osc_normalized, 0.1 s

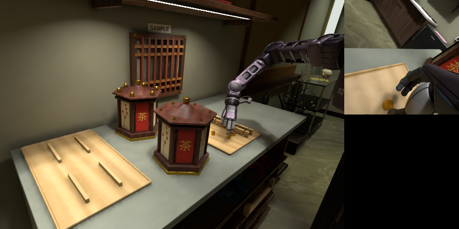R 325 -309 47, 0 0 -100, 31 95 0, 31, tips 13 18 105, 20 61 105, 5 61 105, -8 34 55, -18 33 50. Base. Camera 619 519 446, -3 -93 -37, -100 1 6

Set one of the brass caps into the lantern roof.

[0.000, 0.000, -0.047, 0.000, 0.000, 0.000, 0.49, 0.000, -0.010, 0.006, 0.000, -0.013, 0.000, 0.000, -0.013, 0.006, 0.000, -0.006, 0.006, 0.000, 0.000, 0.013, 0.000, 0.000, 0.000]
